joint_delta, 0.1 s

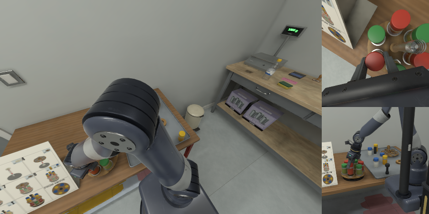R joints -56 27 105 -7 28 14, 319 362 116, 24 26 -94, 73 -68 0, 41. Torso joints 501. Base. Camera 13 118 708, 63 -32 -71, -45 -89 0

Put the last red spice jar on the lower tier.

R500503502498495502491
